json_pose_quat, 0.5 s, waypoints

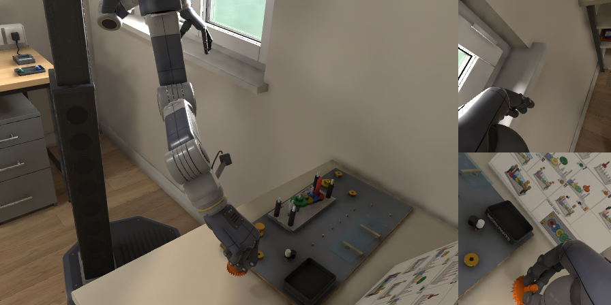R 118 -672 79, 0 0 -100, 62 -79 0, 2, tips 15 38 124, 24 57 125, 6 55 125, -10 43 56, -22 42 51. L 314 177 253, -16 6 -98, -93 34 17, 96, tips 15 12 123, 21 -106 124, 4 -106 125, -13 -107 122, -28 -104 102. Base. Camera -163 -1142 671, 39 76 -53, 91 -41 8
{"right": {"position": [0.118, -0.672, 0.079], "rotation": [0.000, 0.945, 0.326, 0.001], "gripper": 0.002, "thumb": [0.015, 0.038, 0.124], "index": [0.024, 0.057, 0.125], "middle": [0.006, 0.055, 0.125], "ring": [-0.010, 0.043, 0.056], "little": [-0.022, 0.042, 0.051]}, "left": {"position": [0.314, 0.177, 0.253], "rotation": [0.050, 0.571, -0.816, -0.071], "gripper": 0.096, "thumb": [0.015, 0.012, 0.123], "index": [0.021, -0.106, 0.124], "middle": [0.004, -0.106, 0.125], "ring": [-0.013, -0.107, 0.122], "little": [-0.028, -0.104, 0.102]}, "base": [0.000, 0.000, 0.000]}

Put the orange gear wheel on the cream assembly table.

{"right": {"position": [0.117, -0.673, 0.023], "rotation": [-0.001, 0.938, 0.346, -0.001], "gripper": 0.000, "thumb": [0.015, 0.047, 0.121], "index": [0.023, 0.051, 0.123], "middle": [0.006, 0.051, 0.123], "little": [-0.021, 0.041, 0.052]}, "left": {"position": [0.315, 0.177, 0.253]}}
